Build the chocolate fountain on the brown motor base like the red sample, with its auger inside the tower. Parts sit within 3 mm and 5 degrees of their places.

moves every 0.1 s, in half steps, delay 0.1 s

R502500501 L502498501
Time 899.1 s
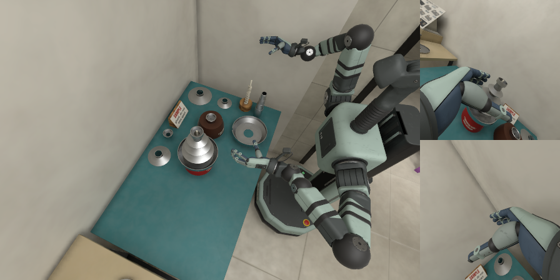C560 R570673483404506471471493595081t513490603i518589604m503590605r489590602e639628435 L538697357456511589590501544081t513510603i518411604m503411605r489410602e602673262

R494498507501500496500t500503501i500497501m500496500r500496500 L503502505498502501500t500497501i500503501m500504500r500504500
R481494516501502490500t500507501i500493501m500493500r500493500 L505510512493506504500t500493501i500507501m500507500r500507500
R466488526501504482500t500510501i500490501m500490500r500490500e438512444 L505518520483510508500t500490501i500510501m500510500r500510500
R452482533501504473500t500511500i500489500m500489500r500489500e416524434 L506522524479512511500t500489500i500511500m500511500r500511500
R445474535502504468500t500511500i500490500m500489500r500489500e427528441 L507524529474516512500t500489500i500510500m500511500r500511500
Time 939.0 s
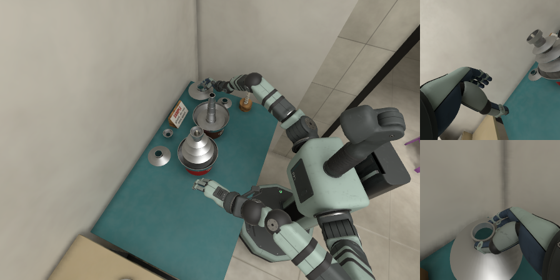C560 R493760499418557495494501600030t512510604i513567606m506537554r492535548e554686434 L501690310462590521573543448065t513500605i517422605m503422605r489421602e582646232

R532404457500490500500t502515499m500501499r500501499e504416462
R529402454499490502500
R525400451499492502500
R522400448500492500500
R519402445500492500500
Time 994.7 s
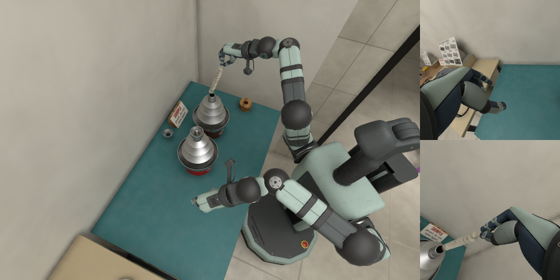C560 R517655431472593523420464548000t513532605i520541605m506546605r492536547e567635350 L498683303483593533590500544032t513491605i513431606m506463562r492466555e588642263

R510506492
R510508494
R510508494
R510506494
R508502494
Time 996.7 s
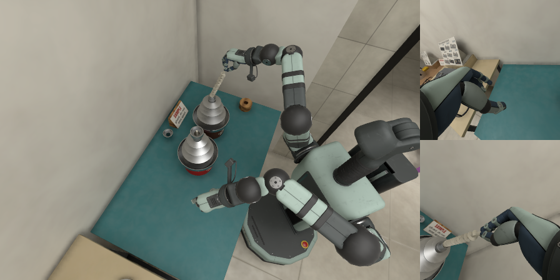C560 R520660428472593524420463548000t514533604i520540605m506546606r492536547e567636346 L498683302483593533590500544032t513491605i513431606m506463562r492466555e588642263

R488494507496500493500m499492496
R480492513493500488500
R475492518490500485500
R472492520490500485500
R472494520490500485500
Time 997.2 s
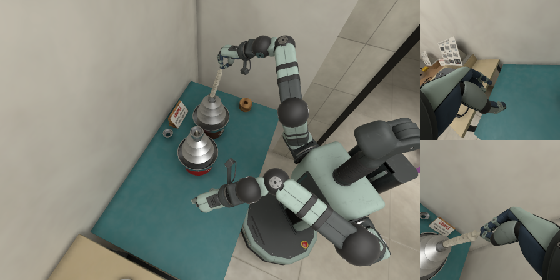C560 R514659432482597517417476550000t514533604i520540605m505546606r492536547e565634355 L498683303483593533590500544032t513491605i513431606m506463562r492466555e588642263

R472496520490500485500
R473498518491500485500
R477508515493500488500
R485522509494500492500
R493538504495500495500
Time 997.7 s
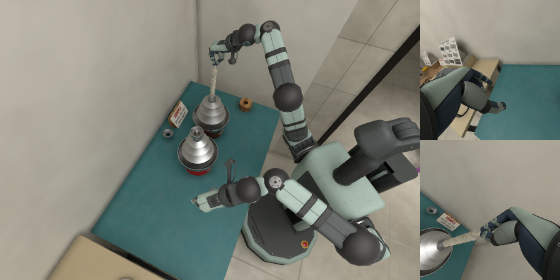C560 R508660436494599510415490551000t514533604i520540605m505546606r492536547e564634367 L498683303483593533590500544032t513491605i513431606m506463562r492466555e588642263

R498554501
R500570500
R502582501e453530475
R504592501t499511496
R502596501
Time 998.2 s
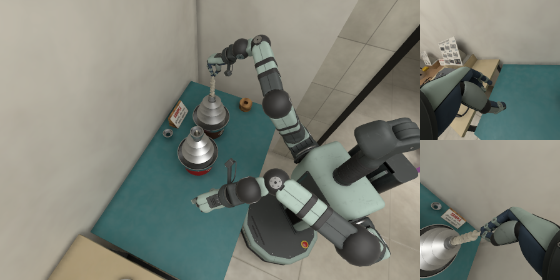C560 R507678437496600508415492551000t514533604i520541605m505546606r492536547e556638364 L498683302483593533590500544032t513491605i513431606m506463562r492466555e588642263

R502592499
R504586499
R504574499
R504560499e471528501
R504542499
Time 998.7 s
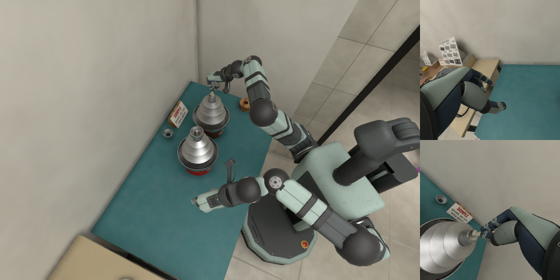C560 R507702437495600509415492551000t514533604i520540605m505546606r492536547e545647360 L498683303483593533590500544032t513491605i513431606m506463562r492466555e588642263

R502528499
R502514499
hold
hold
hold
Rt498510496m499491495
